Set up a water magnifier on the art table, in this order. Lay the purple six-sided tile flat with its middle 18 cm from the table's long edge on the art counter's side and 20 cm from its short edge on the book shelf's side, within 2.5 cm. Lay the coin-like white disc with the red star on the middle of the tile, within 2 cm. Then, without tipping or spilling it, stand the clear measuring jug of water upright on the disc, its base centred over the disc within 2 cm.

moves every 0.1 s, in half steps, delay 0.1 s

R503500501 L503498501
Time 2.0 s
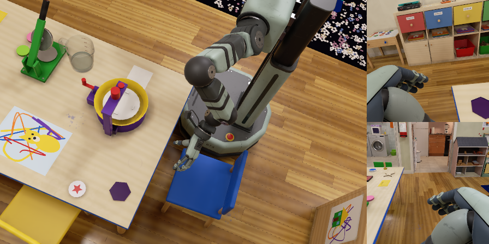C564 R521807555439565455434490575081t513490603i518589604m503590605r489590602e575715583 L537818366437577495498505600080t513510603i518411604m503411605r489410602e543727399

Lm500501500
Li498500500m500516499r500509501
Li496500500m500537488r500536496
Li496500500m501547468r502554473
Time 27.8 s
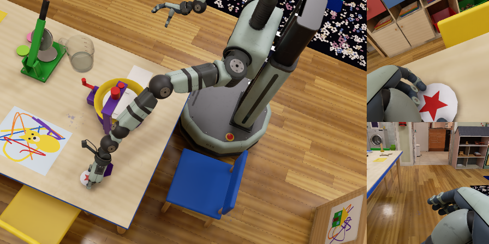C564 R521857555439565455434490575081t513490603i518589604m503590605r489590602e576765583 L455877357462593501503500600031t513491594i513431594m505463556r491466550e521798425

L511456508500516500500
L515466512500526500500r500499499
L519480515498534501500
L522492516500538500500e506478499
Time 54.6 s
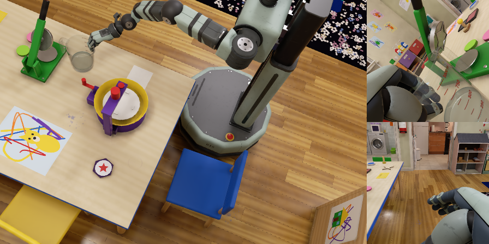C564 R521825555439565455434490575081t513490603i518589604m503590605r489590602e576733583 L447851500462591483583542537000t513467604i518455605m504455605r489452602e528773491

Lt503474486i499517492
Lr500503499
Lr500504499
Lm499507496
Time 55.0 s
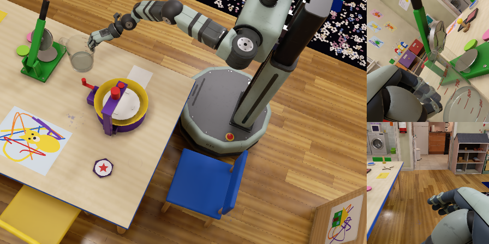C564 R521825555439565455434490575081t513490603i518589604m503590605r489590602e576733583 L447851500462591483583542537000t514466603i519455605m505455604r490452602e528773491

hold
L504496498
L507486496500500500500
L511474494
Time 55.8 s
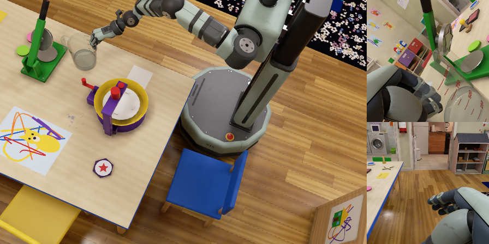C564 R521825555439565455434490575081t513490603i518589604m503590605r489590602e576733583 L451843498465592484584539537000t514466604i519456605m503456604r490453602e527762489

L512414458500500500500
L509408448
L505404441
L506404438
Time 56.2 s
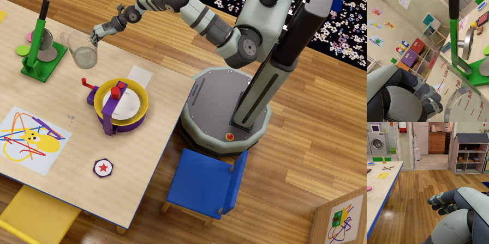C564 R521825555439565455434490575081t513490603i518589604m503590605r489590602e576733583 L453825489465593485585538538000t514466604i519456605m503456604r490453602e528744481

L506406438
L506408438
L507414431
L507422422
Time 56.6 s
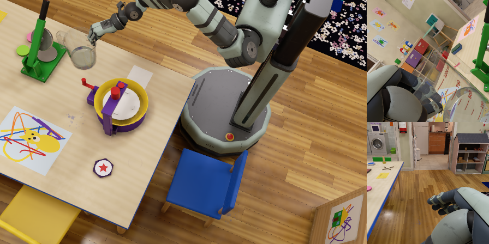C564 R521825555439565455434490575081t513490603i518589604m503590605r489590602e576733583 L454807476465593485585538538000t514466604i519456605m503456604r490453602e532727468

L507432415
L509440409
L510452402
L510464398
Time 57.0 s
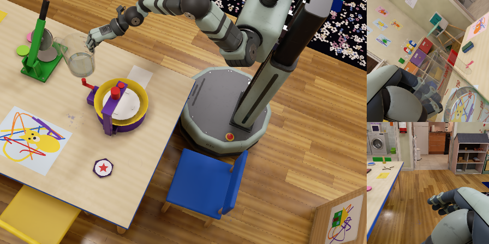C564 R521825555439565455434490574081t513490603i518589604m503590605r489590602e576733583 L455794458466593485585538538000t514466604i519456605m503456604r490453602e539717452

L511476395497498504500
L512486394
L512492394e526506412
L511494392e529512408
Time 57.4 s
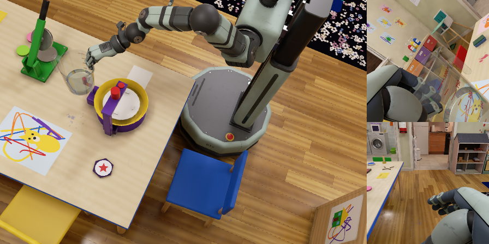C564 R521825555439565455434490575081t513490603i518589604m503590605r489590602e576733583 L457790436465592484584538538000t514467604i519456605m503456604r490453602e545713435

L514498393e531514416
L517502394
L519512398e529514444
L520522401e522504473
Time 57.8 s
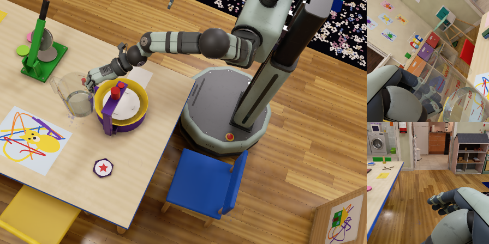C564 R521825555439565455434490574081t513490603i518589604m503590605r489590602e575733583 L460792414465592484584538538000t514466604i519456605m503456604r490453602e552716417

L527536409e507498496
L531548416e490500507
L535564425e474510511
L535572434e459520512
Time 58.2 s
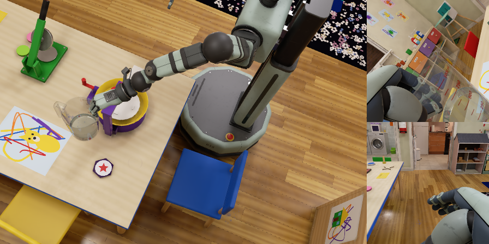C564 R521825555439565455434490575081t513490603i518589604m503590605r489590602e576733583 L465801395465592484584538538000t514466604i519456605m503456604r490453602e555716414

L537580447e448532514
L539582455e450544499
L542586460
L540586461
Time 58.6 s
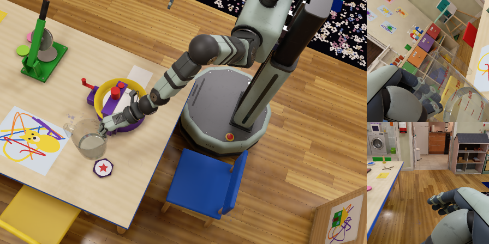C564 R521825555439565455434490575081t513490603i518589604m503590605r489590602e576733583 L473819384465592484584538538000t514467604i519456605m503456604r490453602e546723415

L539586462
L536582465
L527572474
L519560485t501474486i497517491m501506497r500505497
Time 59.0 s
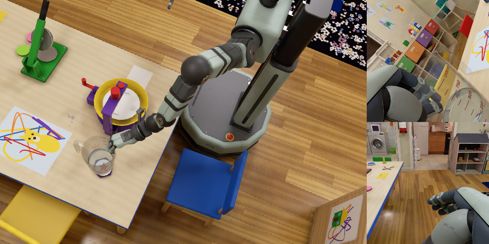C564 R521825555439565455434490575081t513490603i518589604m503590605r489590602e576733583 L480837376465592484584538538000t514466604i519456605m503456604r490453602e542736406

L511544494
L506532499
L501522502
L501514502
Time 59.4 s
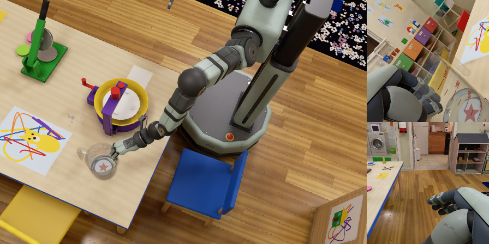C564 R521825555439565455434490575081t513490603i518589604m503590605r489590602e576733583 L482847374465592484584538538000t513467604i518456605m504456604r490454601e541746401

L503506501
hold
hold
hold
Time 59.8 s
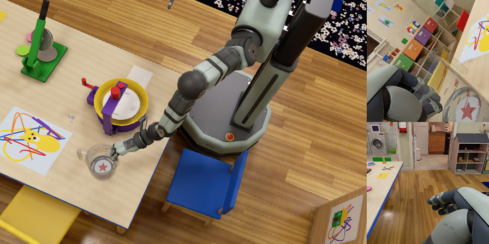C564 R521825555439565455434490575081t513490603i518589604m503590605r489590602e576733583 L482848374464592484584539538000t513466603i518455605m504456604r490454601e541748400

L503500501499500498500t500486495i499509497m500503499r500502499
Lt500501500i500501500m500501500r500500501
L501500502500500500500i500499500m500499500r500499500
hold
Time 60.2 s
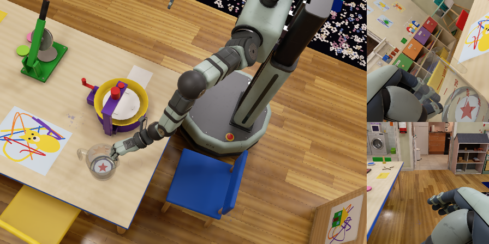C564 R521825555439565455434490575081t513490603i518589604m503590605r489590602e576733583 L482848374465592484584538538000t513468604i518454606m504456605r489453602e541748400

Lt500500499i500499499m500499499r500499499
Lt500501500m500499500r500498500
Lt500505500i500495500m500494500r500495500
Lt499510501i500490500m500490501r500491501
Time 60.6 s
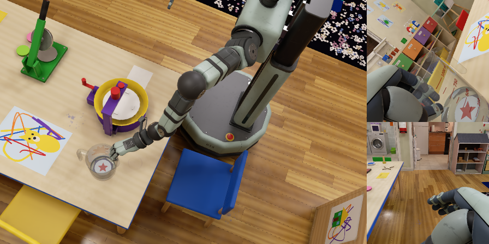C564 R521825555439565455434490575081t513490603i518589604m503590605r489590602e576733583 L482849374465592484584538538003t514469603i518452605m504454604r489452601e541749400

Lt499513501i500487500m500488501r500491501
Lt499512501i500488500m500488501r500490501
Lt500512500i500489500m500488500r500490500
Lt500511500i500490500m500488500r500489500
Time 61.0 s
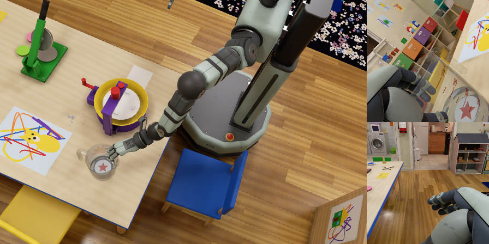C564 R521825555439565455434490575081t513490603i518589604m503590605r489590602e576733583 L482849374465592484584538538030t512482605i518438605m504440605r489440602e541749400

Lt500512500i500490500m500488500r500488500
Lt500512500i500489500m500489500r500486500
Lt500512500i500489500m500489500r500487500
Lt500512500i500489500m500489500r500489500
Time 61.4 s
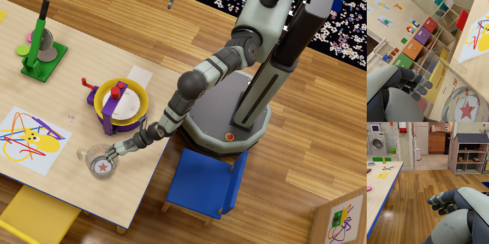C564 R521825555439565455434490575081t513490603i518589604m503590605r489590602e576733583 L482849374465592484584538538058t512496605i518425605m504425605r489425602e541749400

Lt500511499i499492500m500489500r500489500
Lt500509499i500491499m500490500r500493500
Li500494499r500494500
hold
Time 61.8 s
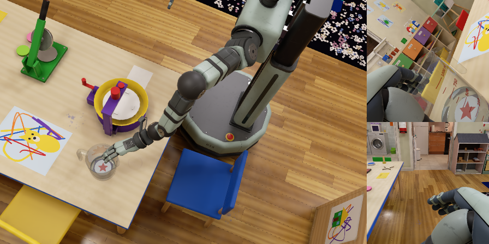C564 R521825555439565455434490575081t513490603i518589604m503590605r489590602e576733583 L482849374465592484584538538080t512509604i518413605m504412606r489412603e541749400

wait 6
L503496501
Le506500495
hold
L503494501
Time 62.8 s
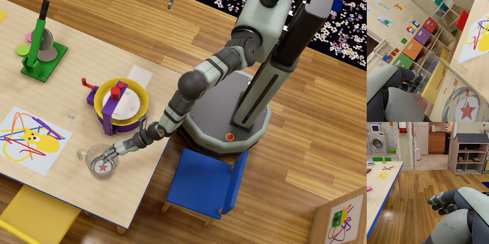C564 R521825555439565455434490575081t513490603i518589604m503590605r489590602e576733583 L482848375465592484584538538080t512510603i518411604m503410606r489410603e541748399

L502484499
L502466499
L503452501
L502440504
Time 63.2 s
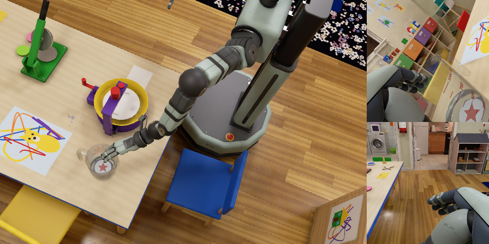C564 R521825555439565455434490575081t513490603i518589604m503590605r489590602e576733583 L482844374465592484584538538080t512510603i518411604m503410606r489410603e542746400

L506434503
L517432507
L535438515502500499500
L558450524501500497500e511448537
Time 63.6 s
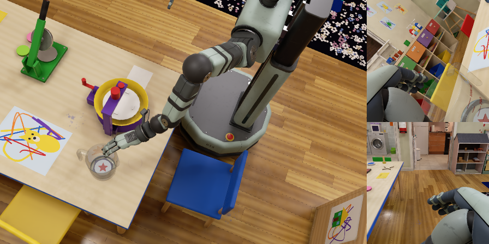C564 R521825555439565455434490575081t513490603i518589604m503590605r489590602e576733583 L484831375465592484584538538080t512510603i518411604m503410606r489410603e543734406

L572460530e503456541
L576466533501500497500e503464537
L564472527e499476532
L547480521e495486525
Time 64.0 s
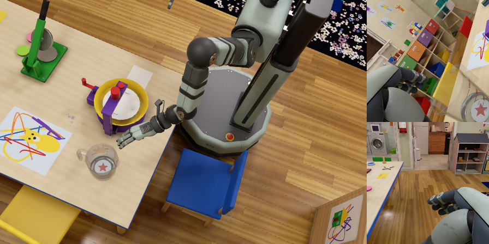C564 R521825555439565455434490575081t513490603i518589604m503590605r489590602e576733583 L498823382467593485585536539080t512511603i518411604m503410606r489410603e545725414

L529488512
hold
hold
hold
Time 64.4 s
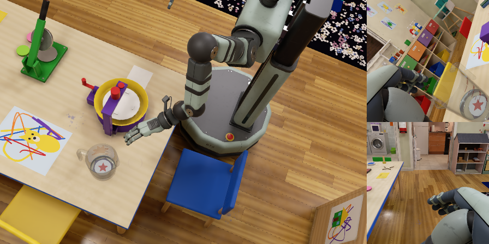C564 R521825555439565455434490575081t513490603i518589604m503590605r489590602e576733583 L502821384467593485585536538080t512511603i518411604m504410606r489410603e545723417

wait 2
L504500503
hold
L504498503
hold
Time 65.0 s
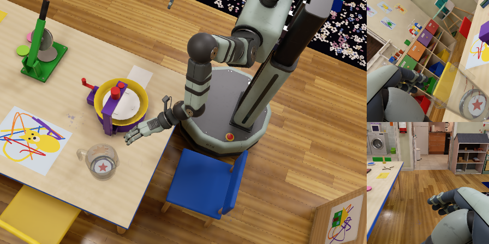C564 R521825555439565455434490575081t513490603i518589604m503590605r489590602e576733583 L502821384467593485585536538080t512511603i518411604m503410606r489410603e545723417

hold
hold
hold
hold
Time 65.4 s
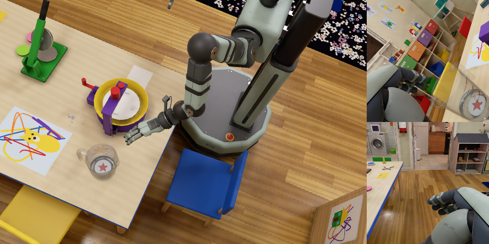C564 R521825555439565455434490575081t513490603i518589604m503590605r489590602e576733583 L502821384467593485585536538080t512511603i518411604m503410606r489410603e545723417

hold
hold
hold
hold
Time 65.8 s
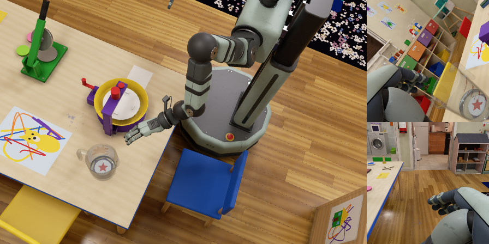C564 R521825555439565455434490575081t513490603i518589604m503590605r489590602e576733583 L502821384467593485585536538080t512511603i518411604m504410606r489410603e545723417

done
